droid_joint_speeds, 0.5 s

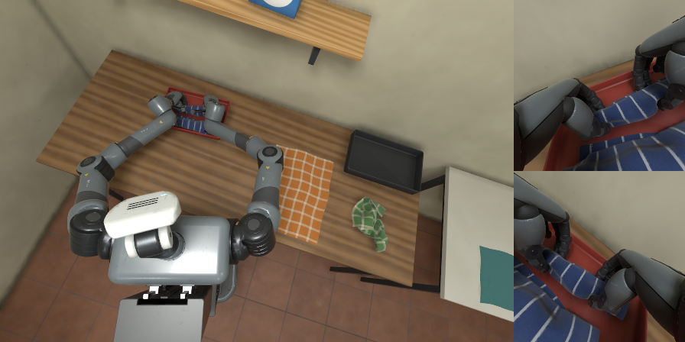R joints 67 28 -86 66 39 -39 82, 723 -2 24, 5 21 -98, 100 2 5, 26, tips 17 22 124, 25 64 125, 6 64 125, -13 40 67. L joints 48 33 -56 71 34 -44 57, 730 107 25, 6 -22 -97, -100 0 -6, 24, tips 16 -25 125, 25 -64 125, 6 -68 126, -13 -40 67. Torso joints 705. Base. Camera 16 -136 1146, 33 -10 -94, 1 -99 11

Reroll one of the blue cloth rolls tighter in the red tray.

[-0.03, 0.03, 0.01, 0.07, -0.10, -0.02, 0.07, 0.84, 0.000, 0.004, -0.001, 0.001, -0.002, -0.001, 0.000, -0.003, -0.001, 0.000, 0.000, -0.008, -0.05, 0.03, 0.01, 0.09, -0.06, -0.01, 0.04, 0.92, 0.002, -0.011, -0.002, 0.000, 0.007, -0.001, 0.000, 0.007, -0.002, 0.000, 0.000, -0.009, 0.000, 0.000, 0.000, 0.000]
